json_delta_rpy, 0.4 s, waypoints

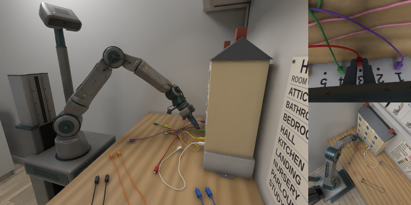R 644 291 917, 60 1 -80, 0 100 1, 11. Base. Camera 680 -521 1268, -31 91 -26, 95 32 -2

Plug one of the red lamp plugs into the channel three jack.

{"arm": {"position": {"x": -0.1, "y": 0.0, "z": -0.3}, "rotation": {"roll": 0.1, "pitch": 0.1, "yaw": -0.5}, "grip": 0.00}, "base": {"forward": -0.1, "left": 0.0, "turn_left": 0.0}}
